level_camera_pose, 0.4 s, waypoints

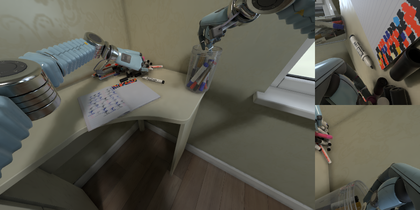R 184 106 438, 32 91 26, -27 -17 95, 7, tips 17 66 127, 16 111 127, 7 69 80, -9 63 72, -20 61 63. L -96 244 588, 0 52 86, -97 -21 12, 0, tips 16 -72 126, 17 -103 127, 7 -68 72, -9 -61 60, -22 -62 52. Camera 275, 0 66 75, 100 0 0
R546526360532591526473483595007t500500500i500500500m500500500r500500500l500500500 L476561397500552586403479512000t500500500i500500500m500500500r500500500l500500500

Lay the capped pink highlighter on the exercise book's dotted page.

R547521359532591526473483595005t499500500m500500501r499500500l501500500 L476552395499552586403479512000t500492498i501508498m500500495r499498499l500500499
